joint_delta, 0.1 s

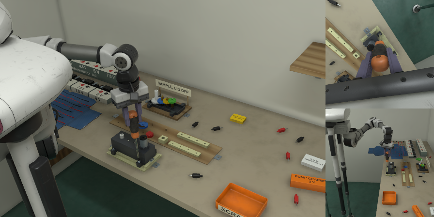R joints -58 107 79 132 70 86 -134, 573 -72 204, -1 -1 -100, -85 53 0, 31. Torso joints 644. Camera -229 -677 892, 72 44 -55, 49 -87 -6

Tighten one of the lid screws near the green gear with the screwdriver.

R513457488499526540779491 T498
